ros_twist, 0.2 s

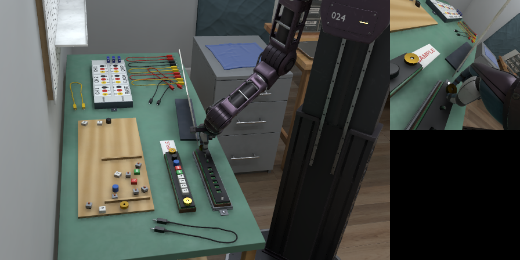R 148 -360 43, 0 0 -100, -71 -71 0, 10, tips 12 23 104, 13 54 105, 5 38 53, -8 35 48, -18 34 43. Base. Camera 1223 226 896, -73 -42 -54, -54 84 7

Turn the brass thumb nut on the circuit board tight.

twist: {linear: {x: -0.001, y: 0.000, z: -0.002}, angular: {x: -0.01, y: -0.02, z: 0.40}}
gripper: {position: 0.000}
thumb: {thumb_x: -0.002, thumb_y: -0.029, thumb_z: 0.008}
index: {index_x: -0.004, index_y: 0.033, index_z: 0.011}
middle: {middle_x: 0.000, middle_y: 0.000, middle_z: 0.000}
ring: {ring_x: 0.000, ring_y: 0.000, ring_z: 0.000}
little: {little_x: 0.000, little_y: 0.000, little_z: 0.000}
cmd_vel: {linear: {x: 0.000, y: 0.000}, angular: {z: 0.00}}
